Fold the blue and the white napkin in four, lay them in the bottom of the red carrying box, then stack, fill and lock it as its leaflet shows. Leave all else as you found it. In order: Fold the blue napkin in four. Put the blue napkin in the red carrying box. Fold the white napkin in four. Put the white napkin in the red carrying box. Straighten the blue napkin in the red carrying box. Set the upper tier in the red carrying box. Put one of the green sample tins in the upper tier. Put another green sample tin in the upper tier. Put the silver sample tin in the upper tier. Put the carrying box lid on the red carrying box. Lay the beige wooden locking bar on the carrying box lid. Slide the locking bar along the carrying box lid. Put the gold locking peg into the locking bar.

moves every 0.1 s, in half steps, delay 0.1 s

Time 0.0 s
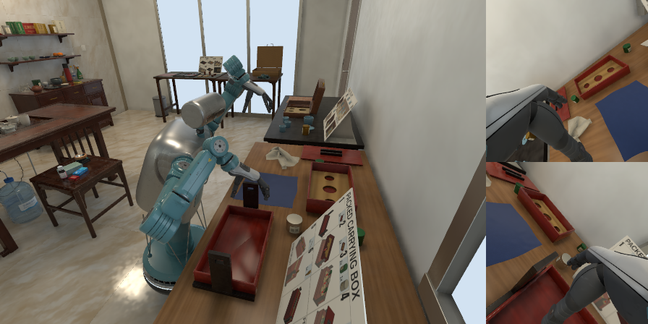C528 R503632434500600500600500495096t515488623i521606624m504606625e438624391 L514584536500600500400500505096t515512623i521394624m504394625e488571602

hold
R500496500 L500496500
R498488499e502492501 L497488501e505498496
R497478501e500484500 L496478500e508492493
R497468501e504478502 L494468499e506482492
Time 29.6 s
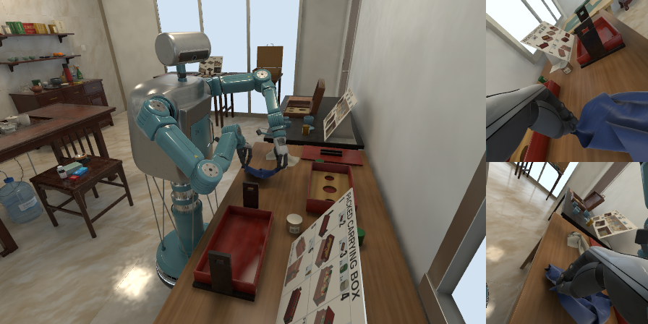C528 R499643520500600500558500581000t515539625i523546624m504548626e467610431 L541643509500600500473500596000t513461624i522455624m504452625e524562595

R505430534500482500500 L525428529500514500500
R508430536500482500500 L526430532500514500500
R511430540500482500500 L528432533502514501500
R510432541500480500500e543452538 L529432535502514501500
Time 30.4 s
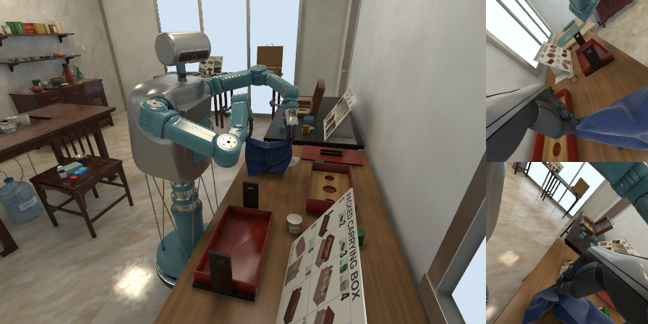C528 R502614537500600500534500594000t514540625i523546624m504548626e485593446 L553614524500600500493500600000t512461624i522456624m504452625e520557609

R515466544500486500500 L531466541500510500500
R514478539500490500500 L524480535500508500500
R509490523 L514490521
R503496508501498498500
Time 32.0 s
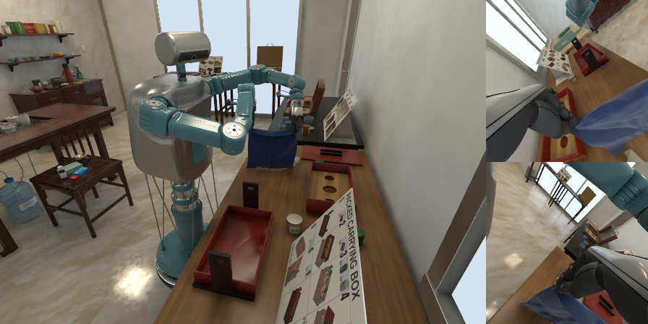C528 R505608546500600500525500597000t514540625i523545624m504548626e489586457 L559608532500600500500500600000t512461624i522456623m504452625e519556613

hold
hold
hold
hold
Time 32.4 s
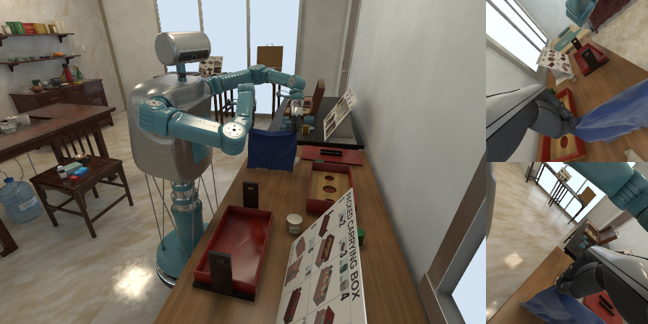C528 R505608546500600500525500597000t514540625i523545624m504548626e489586457 L559608532500600500500500600000t512461624i522456623m504452625e519556613

hold
hold
hold
hold
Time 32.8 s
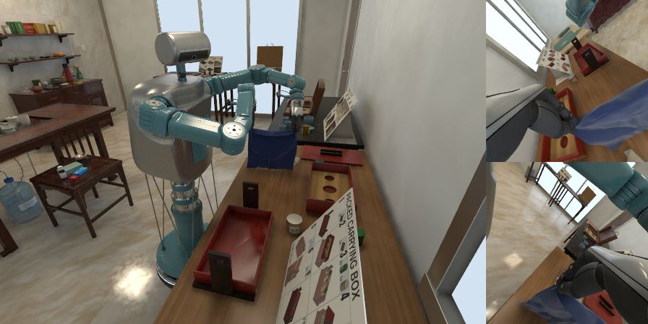C528 R505608546500600500525500597000t514540625i523545624m504548626e489586457 L559608532500600500500500600000t512461624i522456623m504452625e519556613

hold
hold
hold
hold
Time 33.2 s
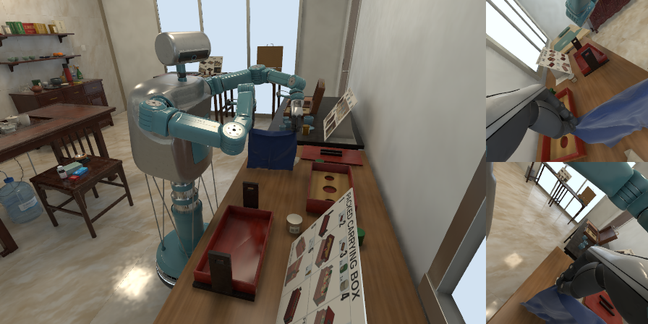C528 R505608546500600500525500597000t514540625i523545624m504548626e489586457 L559608532500600500500500600000t512461624i522456623m504452625e519556613

hold
hold
hold
hold
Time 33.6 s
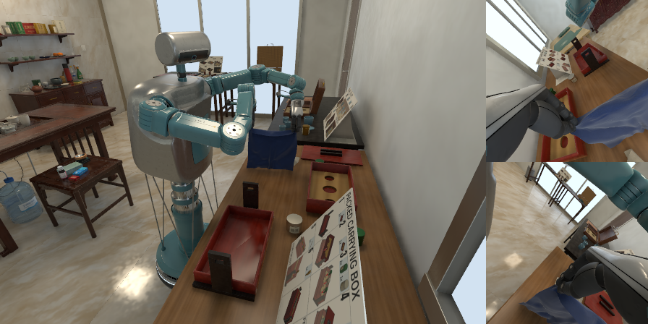C528 R505608546500600500525500597000t514540625i523545624m504548626e489586457 L559608532500600500500500600000t512461624i522456623m504452625e519556613

hold
hold
hold
hold
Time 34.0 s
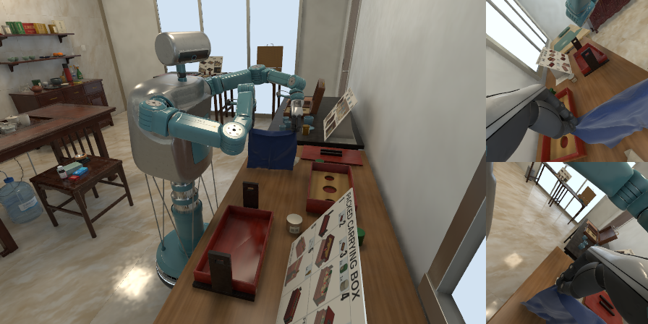C528 R505608546500600500525500597000t514540625i523545624m504548626e489586457 L559608532500600500500500600000t512461624i522456623m504452625e519556613

hold
hold
hold
R496516482 L496518482502500501500
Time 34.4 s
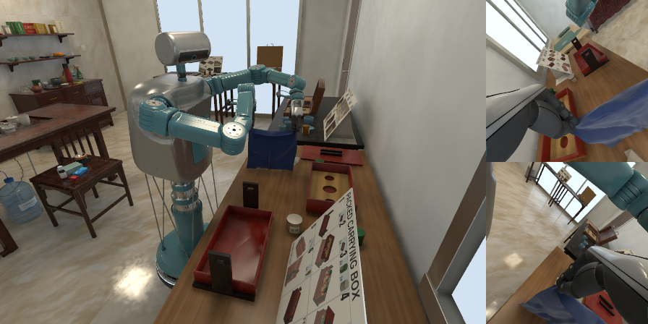C528 R505608546500600500525500597000t514540625i523545624m504548626e489586457 L559608532500600500500500600000t512461624i522456623m504452625e519556613

R491534461 L490536463
R487548443 L486550445
R484554435 L483554437e514510456
R481558433499502502500 L482558434
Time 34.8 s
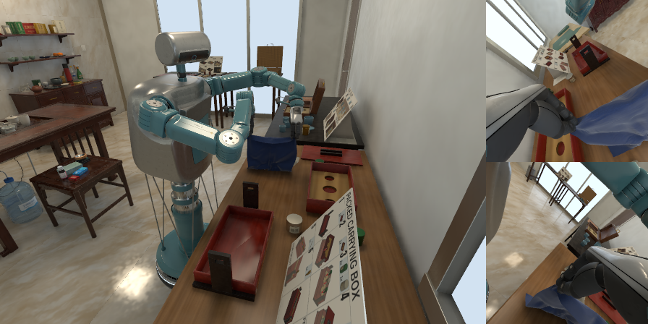C528 R503615538500600500525500597000t514540625i523545624m504548626e486591450 L556615524499600501500499600000t512461624i522456623m504452625e520559608

R481558433 L482558434
R484560435500500500500 L481560436
R484564440 L482564439
R484566440 L484566440
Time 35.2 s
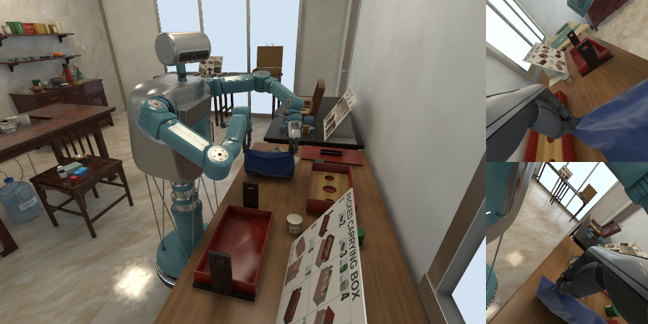C528 R500628524500600500526500597000t514540625i523545624m504548626e477599436 L553628510499600501500499600000t512461624i522456623m504452625e523563597

R483566442 L486566441
R483566442 L485566442e501530437
R483566442 L483564442e497532437
R483562437 L482560439
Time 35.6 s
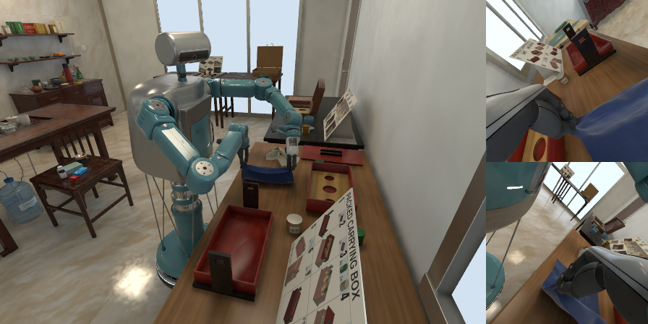C528 R496642511500600500526500597000t514540625i523545624m504548626e465605424 L549642497499600501500499600000t512461624i522456623m504452625e524570584

R482558434 L481558436
R482548434 L482550434
R482542434 L483542433
R485536438 L483536437
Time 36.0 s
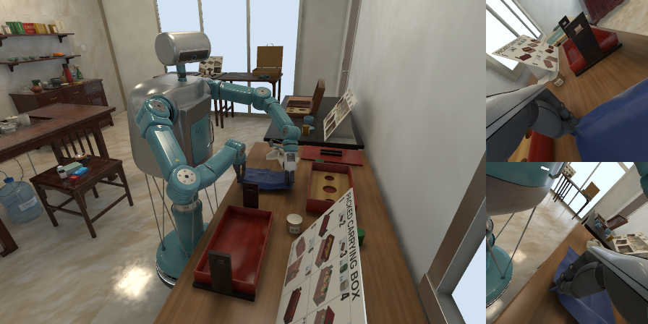C528 R493653498500600500526500597000t514540625i523545624m504548626e452606415 L546654484499600501500499600000t512461624i522456623m504452625e522579570

R486534450 L486534450
R494534477 L494536477
R500536500 L502536501
R502524510 L504524509
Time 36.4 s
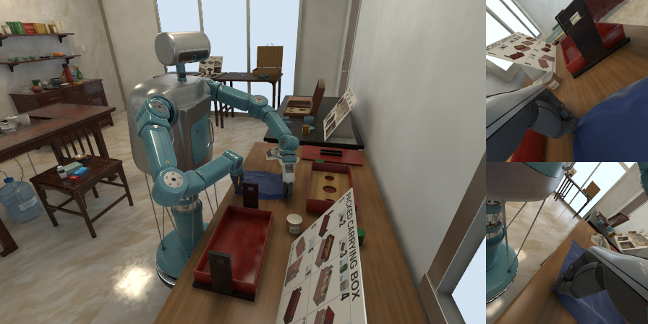C528 R490661489500600500526500597000t514540625i523545624m504548626e443605409 L543661476499600501500499600000t512461624i522456623m504452625e517587559

hold
R500500500 L500500500501500498500
hold
hold
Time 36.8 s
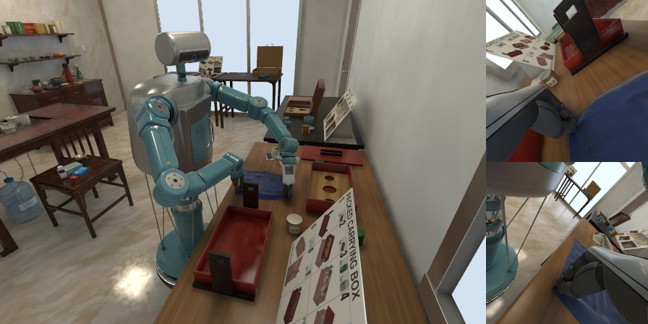C528 R490663490500600500526500597000t514540625i523545624m504548626e443607411 L544663476500600501500499600000t512461624i522456623m504452625e516589559

Rt503519492i497492496m501495497 Lt505482493i498506497m501503498
Rt502503498i498506501m500508500 Lt504498498i499493501m500491500
Rt501483500i499523502m500522500 Lt503516500i500476502m500475502
Rt501478500i500529502m500526500 Lt503524501i499472501m500474501
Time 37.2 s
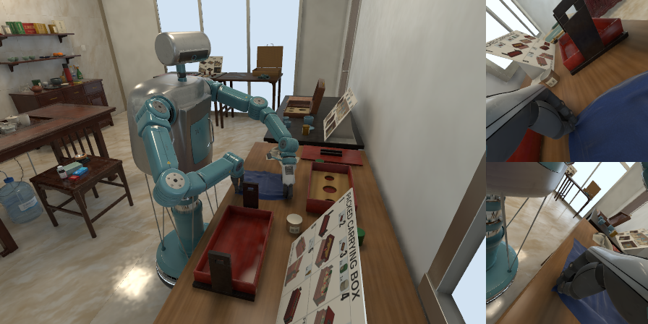C528 R491663490500600500526500597000t514540624i523550625m504553626e443607410 L544663476500600501500499600000t512460623i522451625m504446625e516588559

Rt501478500i499522500 Lt502522501i499477500m501482500
Rt500489499i498511499 Lt500511500
Lt500503500
Rt500499500
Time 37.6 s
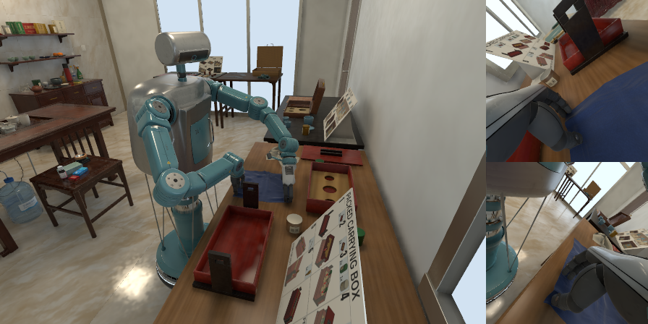C528 R491663490500600500526500597043t515518624i521575626m504576626e443607410 L544663476500600501500499600044t515483624i521424625m504423626e516589559

hold
Lm500501500
hold
R499502497 L499502497
R498504495 L501504494
R497504492 L499504493
R497504492 L499504493
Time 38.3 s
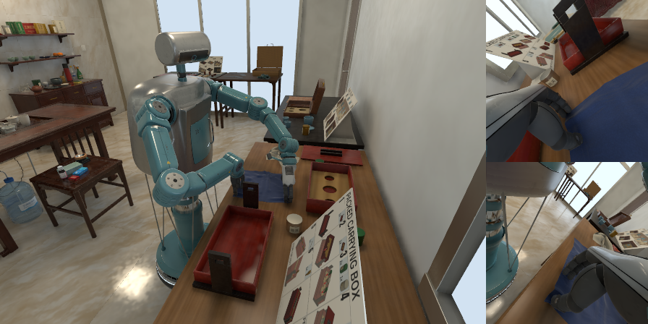C528 R490663490500600500526500597044t515517624i521576625m504576626e443607410 L544663476500600501500499600044t515483625i521424625m505424625e516589558

R499504493 L499504493m499498500
R499506493 L499502493
R497506492 L501502494
R497504492 L499504493
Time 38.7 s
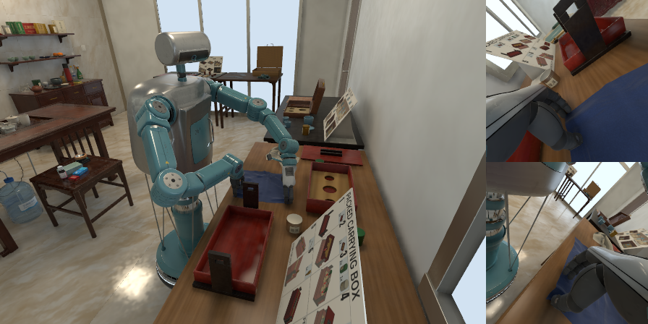C528 R490664488500600500526500597044t515517624i521576625m504576625e442606410 L544664474500600501500499600044t515483625i521424625m504425625e515590557

R497504492i501500500 L499504493m500498501
R497504492 L501504494
R497504492 L501504494
R497504492 L499502493m500497501
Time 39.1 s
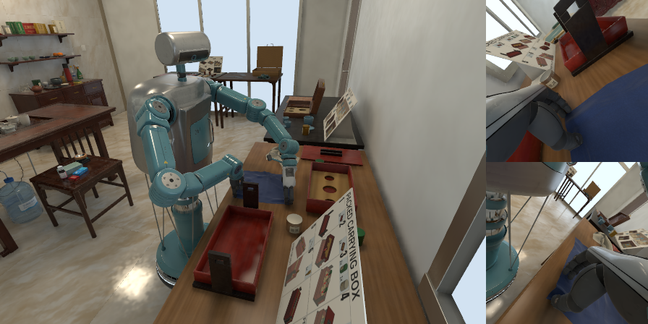C528 R490664487500600500526499597044t515517624i521577625m504576625e441606409 L544664473500600501500499600044t515483625i521424625m504425625e514590555

R497504492i500499500 L499502493
R497504492
hold
L500504500
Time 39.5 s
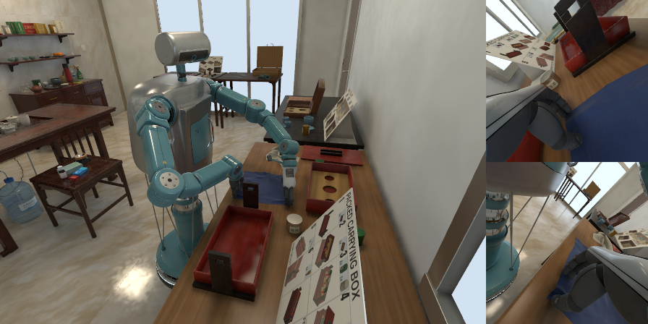C528 R489664486500600500526499597044t515517624i521576625m504576625e440605408 L544664472500600501500499600044t515483625i521424625m504424625e513590553

hold
Rm499500500 Lm501497501
R500500500 L500500500
R500480500 L500478500
R502458505 L503456508500502500500m500498501e519486528
R513450532500498500500m501500500 L509448539500510500500m500501500e529488556
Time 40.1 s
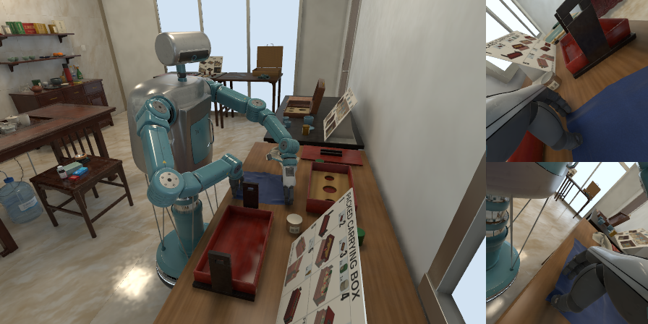C528 R489661486500600500526500597044t515517624i521576625m503576625e440605408 L544661472500600501500499600045t515483625i521424625m505421626e514589554

R525456565499496502500 L517458572499520502500m499502500
R533476587499494502500 L523476593499526502500m499502499
R533498587 L523496595499528502500
R522520561500496500500 L514518568500520500500
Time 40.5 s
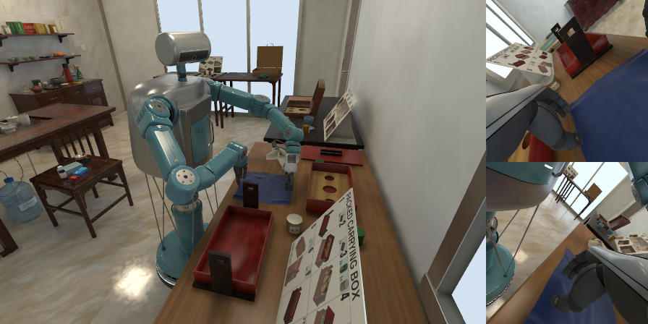C528 R495654499499600500523501597044t515517624i521576625m504577625e451606414 L547654487500600500515500599044t515483625i521424625m504423625e520588568

R511530531 L507532535500510500500
R502524510 L502526513
hold
hold
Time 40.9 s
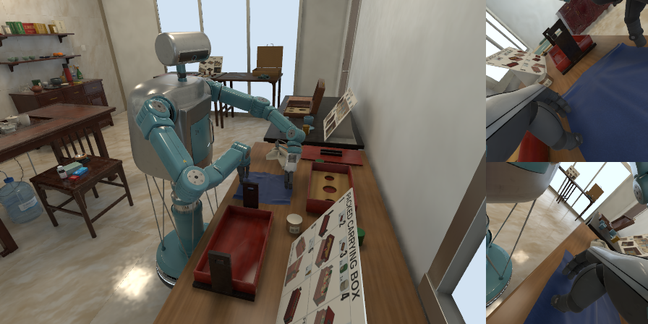C528 R497658506499600500522501598044t515517624i521576625m504577625e457611421 L549658494500600500522500598044t515483625i521424625m504423625e520591575

hold
R501512498 L500512496
R501524498501500498500 L497524494
R498524499 L497526494
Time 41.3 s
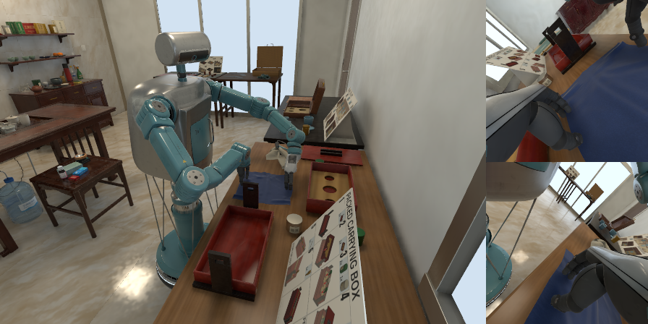C528 R497660506499600500522500598044t515517624i521576625m504577625e456611421 L548660494500600500522500598044t515483625i521424625m504423625e519592574

R498518499 L499520497
R500514500 L499514497500502500500
R500512500 L500512500
R500508500 L500508500
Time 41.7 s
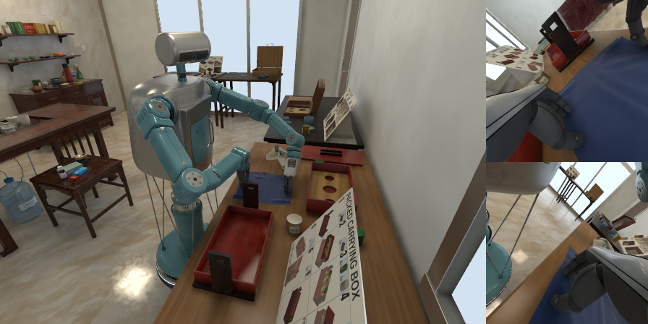C528 R497664506500600500522500598044t515517624i521576625m504576625e455613422 L548664493500600500522500597044t515483625i521424625m504424625e518595572

Ri500501500
Rt500501500
Lm501500501
Ri499501500
Rt500505500i500496500m500495500 Lt500495500i500504500m500505500
hold
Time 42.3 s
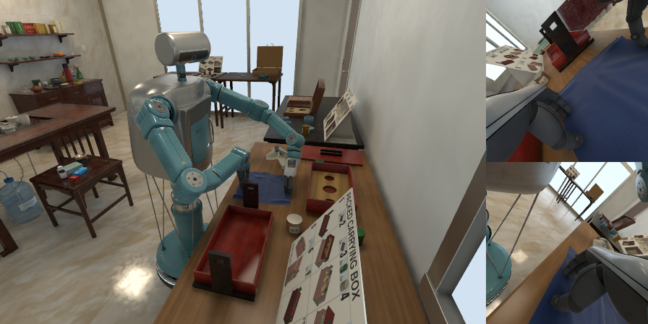C528 R497664506500600500522500598044t515517624i521576625m504576625e455613422 L548664493500600500522500597044t515483625i521424625m504424625e518595571

R501506498i500495500m500495500 Lt500495500i500504500m500505500
Rt500505500i500495500m500495500 Lt500495500i500504500m500505500
Rm500495500 Li500504500
Rt500505500i500495500m500495500 Lt500494499i500504500m500505500
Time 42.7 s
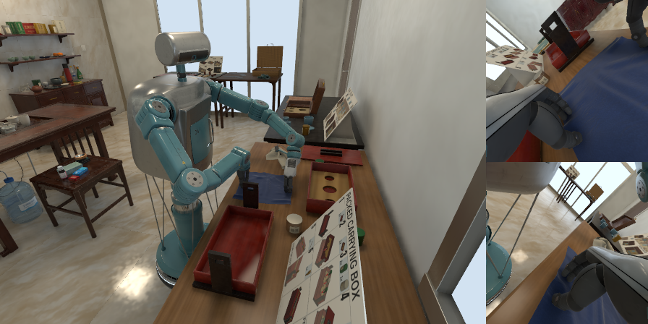C528 R497664506500600500522500598034t515520624i521570625m504569625e455613422 L548664493500600500522500597035t515480625i521429625m504431625e518595571

R500506500t500505500i500495500m500495500 Li500504500m500505500
Rt500505500i500495500m500495500 Lt500494500i500504500
Rt500506500i500495500m500495500 Li500504500m500504500
Rt500506500i500495500m500495500 Lt500496500i500504500m500504500
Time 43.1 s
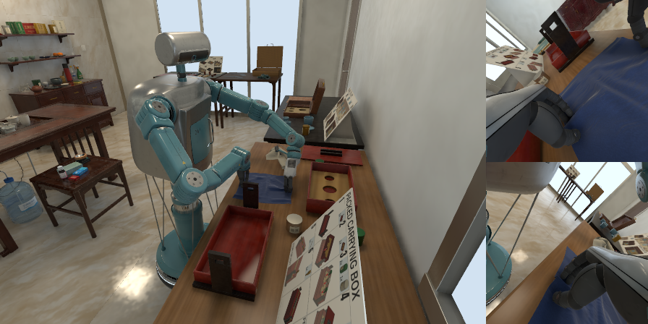C528 R497664505500600500522500598025t515524625i521564625m504563625e455613422 L548664493500600500522500597025t515475624i521434625m504436625e518595571

R500504500t500506500i500495500m500495500 Lt500495500i500504500m500504500
Rt500507500i500495500m500495500 Lt500495500i500504500m500504500
R500506500t500507500i500495500m500495500 Lt500495500i500504500m500505500
Rt500507500i500495500m500495500 Lt500494500i500504500m500505500
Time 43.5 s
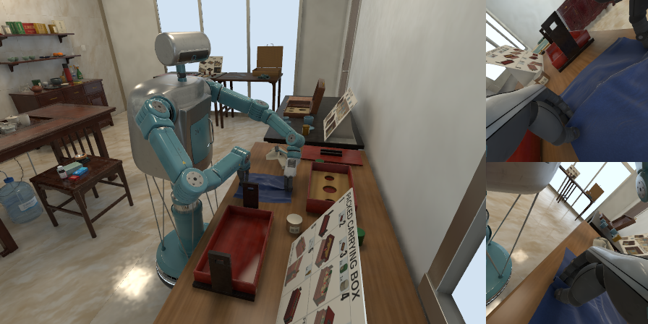C528 R497663506500600500522500598013t515530625i521559626m504557625e455613422 L548664493500600500522500597017t515472625i521439625m504441625e518595571

Rt500507500i500494500m500495500 Lt500494500i500504500m500505500
Rt500508499i500494500m500495500 Lt500494500i500504500m500505500
Rt500503499i500493499m500494500 Lt500493499i500505500m500505500
R498506499t501505498m500497499 Lt500497499i500505500m500505500
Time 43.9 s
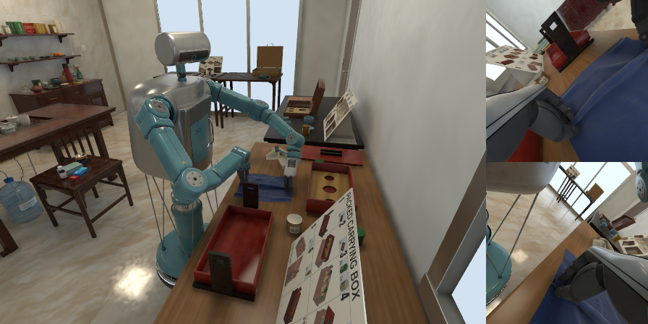C528 R497663506500600500522500598005t514533626i522555627m504551626e455613422 L548663493500600500522500597007t515468625i521444625m504447626e518595571

Rt502514496i499491497m500497498 Li500505500m500506499
Rt503522494i498487495m500496497 Li500506499m500501499
Rt504526491i498483493m500495497 Lt500498500i500506499
Lt500495499i500503499m500502499
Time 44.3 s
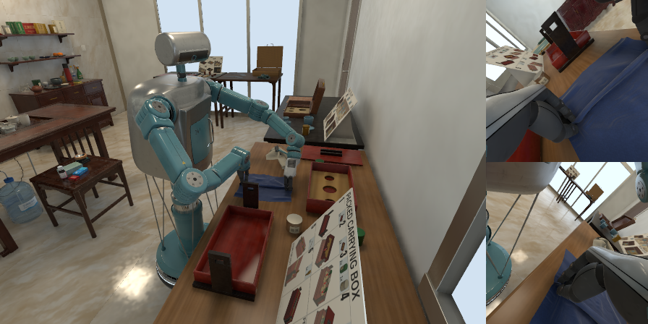C528 R497663506500600500522500598000t514536625i521551626m504551626e455613422 L548664493500600500522500597002t515466624i521449626m504450625e518595571

R500506500m501492496 Lt501488496i499507497m500505498
Ri496488495 Lt502481493i499511495m501508497
Lt502480493i499511495m501507497
hold
Ri495488494
